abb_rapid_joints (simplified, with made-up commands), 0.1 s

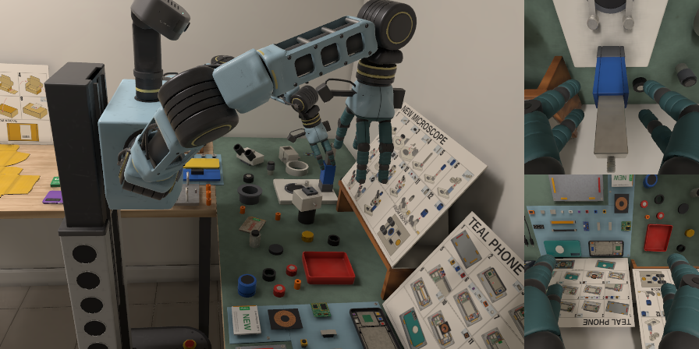R joints 160 43 -140 73 -50 110 105, 442 -358 1227, 0 0 -100, 0 100 0, 112, tips 19 -66 131, 19 66 131, -19 66 131, -19 -66 131. L joints 101 55 -104 100 -103 67 138, 579 254 936, 42 0 -91, 2 100 1, 64, tips 19 40 131, 19 -40 131, -19 -40 131, -19 39 131. Torso joints 647. Base. Camera 169 -1008 1530, 14 88 -46, 99 -12 7
T_ROB_R: MoveAbsJ [159.5,43.3,-139.6,72.8,-49.7,110.2,105.3], v10, fine, tool0;
T_ROB_R: g_MoveTo 111.7;
T_ROB_R: Set_thumb [18.6,-65.9,131.2];
T_ROB_R: Set_index [18.6,65.7,131.2];
T_ROB_R: Set_middle [-18.6,65.7,131.2];
T_ROB_R: Set_ring [-18.6,-65.7,131.2];
T_ROB_L: MoveAbsJ [101.3,55.2,-103.7,100.4,-102.9,67.2,137.7], v10, fine, tool0;
T_ROB_L: g_MoveTo 63.8;
T_ROB_L: Set_thumb [18.6,40.1,130.5];
T_ROB_L: Set_index [18.6,-39.9,130.9];
T_ROB_L: Set_middle [-18.6,-39.6,130.9];
T_ROB_L: Set_ring [-18.6,39.5,130.9];
Set_torso [647.3];
Set_base [0.0,0.0,0.0];

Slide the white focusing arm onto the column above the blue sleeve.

T_ROB_L: MoveAbsJ [105.4,60.6,-104.1,108.7,-100.6,73.9,130.3], v400, fine, tool0;
T_ROB_L: g_MoveTo 64.6;
T_ROB_L: Set_thumb [18.6,40.4,130.5];
T_ROB_L: Set_index [18.6,-40.8,130.9];
T_ROB_L: Set_middle [-18.6,-40.3,130.9];
T_ROB_L: Set_ring [-18.6,40.2,130.9];
Set_base [0.1,-0.1,0.0];
